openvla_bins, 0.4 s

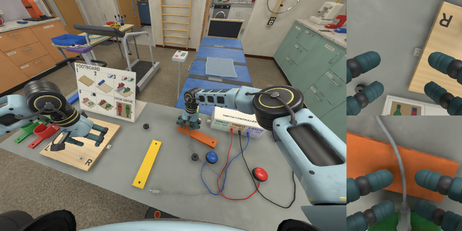R 86 73 686, -3 74 67, -96 -21 18, 19, tips 19 -18 109, 19 17 109, -19 18 109, -19 -18 109. L -312 101 450, 0 66 75, -100 -1 2, 44, tips 19 30 114, 19 -30 114, -19 -30 114, -19 30 114. Base. Camera 586, 0 -66 -75

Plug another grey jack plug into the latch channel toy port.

127 119 111 128 128 127 41 128 129 128 128 128 128 128 128 128 128 128 128 128 128 128 128 128 128 100 128 128 128 128 128 128 128 128 128 128 128 128 128 128 128
